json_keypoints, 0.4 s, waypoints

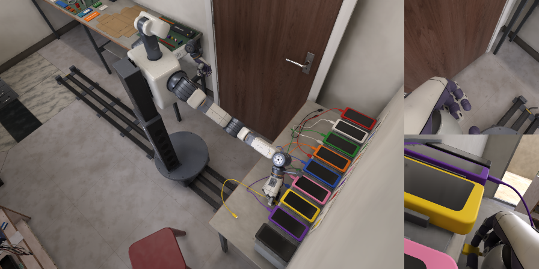R 114 -850 824, -12 -39 -92, -97 -16 19, 2, tips 16 38 105, 17 64 109, 7 45 63, -10 43 56, -22 41 51. L 364 65 841, -51 -44 -74, -86 21 46, 14, tips 17 -26 106, 17 -67 108, 7 -43 74, -10 -40 66, -21 -39 60. Base. Camera -317 -1032 2104, 26 48 -84, 79 -60 -10
{"right": {"points": [128.3, -803.6, 933.6, 124.9, -848.3, 821.7, 103.9, -851.7, 825.8], "thumb": [16.3, 37.7, 104.6], "index": [17.3, 64.1, 109.3], "middle": [6.8, 44.7, 63.0], "ring": [-9.8, 43.1, 56.4], "little": [-22.3, 41.4, 50.9]}, "left": {"points": [425.1, 118.5, 930.3, 349.7, 69.0, 849.3, 379.0, 61.9, 833.5], "thumb": [17.1, -26.2, 106.2], "index": [17.2, -67.3, 107.8], "middle": [6.5, -43.2, 74.4], "ring": [-9.7, -39.9, 65.9], "little": [-21.3, -38.8, 59.7]}, "base": [0.0, 0.0, 0.000]}

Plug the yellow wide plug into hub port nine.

{"right": {"points": [130.5, -811.6, 931.9, 126.6, -856.1, 820.1, 107.2, -859.5, 823.9], "thumb": [21.4, 63.0, 85.8], "index": [26.2, 30.6, 82.8], "middle": [6.8, 44.7, 62.9], "ring": [-9.9, 43.2, 56.3], "little": [-22.0, 41.4, 50.8]}, "left": {"points": [425.8, 116.1, 930.3, 350.1, 66.8, 849.3, 379.9, 59.7, 833.3], "thumb": [17.1, -25.6, 106.8], "index": [17.1, -67.2, 107.9], "middle": [6.6, -43.3, 74.6], "little": [-20.8, -38.8, 59.1]}}
